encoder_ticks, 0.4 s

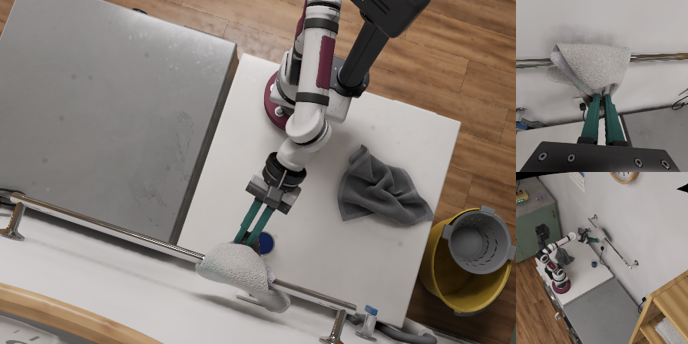R joints -11 -24 122 -46 40 -145, 379 -8 425, 80 -18 -57, -22 -97 0, 8. Camera 377 12 1441, -12 -3 -99, -31 95 0
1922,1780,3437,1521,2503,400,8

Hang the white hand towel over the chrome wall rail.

1918,1780,3437,1517,2505,404,40
